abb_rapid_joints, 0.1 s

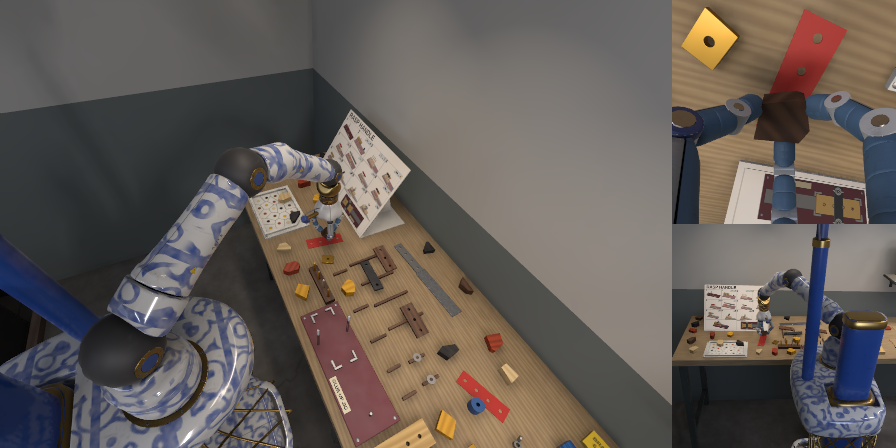R joints -38 62 -10 66 11 53 -47, 561 320 59, 1 0 -100, 28 96 0, 33, tips 0 -26 146, 22 13 146, -20 12 146. Torso joints 591. Base. Camera 260 -296 842, 32 60 -74, 90 -43 4
MoveAbsJ [-38.1,62.1,-10.1,65.7,11.0,52.7,-47.0], vmax, fine, tool0;
g_MoveTo 33.2;
Set_thumb [0.0,-25.5,146.4];
Set_index [21.7,12.7,146.3];
Set_middle [-19.8,11.9,146.0];
Set_torso [590.7];
Set_base [0.0,0.0,0.0];

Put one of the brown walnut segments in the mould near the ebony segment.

MoveAbsJ [-43.8,62.8,-14.8,65.6,16.5,53.5,-25.7], vmax, fine, tool0;
g_MoveTo 18.4;
Set_thumb [0.0,-11.2,140.7];
Set_index [4.5,2.2,137.8];
Set_middle [-3.4,1.6,138.1];
Set_torso [591.7];
